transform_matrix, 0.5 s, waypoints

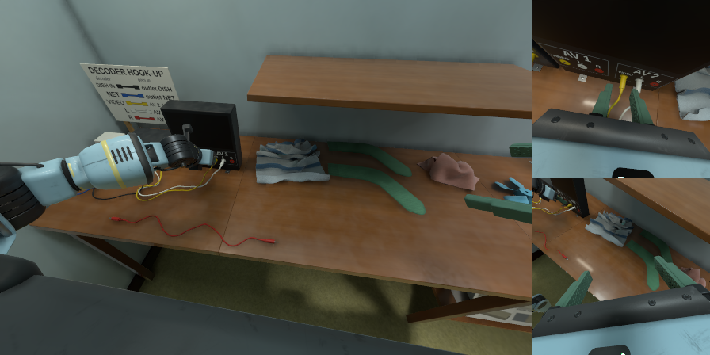R 407 -308 365, 69 40 -60, 68 -65 34, 110. L 655 312 99, 68 3 -74, 4 -100 -1, 32. Base. Head 9 47. Camera 168 12 563, 68 10 -73, 15 -99 0
right matrix: 0.255 0.676 0.692 0.407 0.641 -0.653 0.403 -0.308 0.724 0.341 -0.600 0.365; gripper: 0.110
left matrix: 0.736 0.038 0.676 0.655 0.024 -0.999 0.030 0.312 0.676 -0.006 -0.737 0.099; gripper: 0.032
base: 0.000 0.000 0.000
head: 0.151 0.819

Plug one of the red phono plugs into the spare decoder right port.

right matrix: 0.255 0.676 0.692 0.407 0.641 -0.653 0.402 -0.308 0.724 0.341 -0.600 0.365
left matrix: 0.614 0.547 0.569 0.552 0.395 -0.837 0.378 0.398 0.683 -0.007 -0.730 0.105
